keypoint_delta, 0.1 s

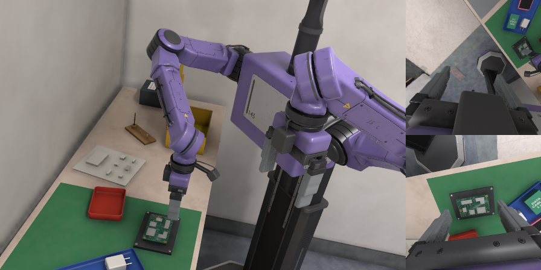R 48 784 926, 0 100 0, -12 0 -99, 94. L 218 443 617, 0 100 0, -50 0 87, 94. Base. Camera 918, 8 51 86, 99 -15 0

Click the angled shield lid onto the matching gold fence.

done
